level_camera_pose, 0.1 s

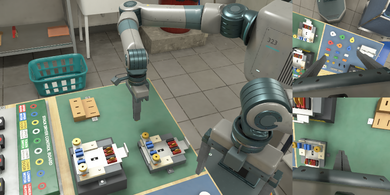R 3 773 760, 3 99 -10, -36 10 93, 1. L 213 551 328, 0 100 0, 74 0 -67, 128. Base. Camera 845, 4 66 75, 100 -5 0
R501693440503599490464510593001 L553638332500600500574500433128 B500500500

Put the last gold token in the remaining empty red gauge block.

R518692429505599487464514592000
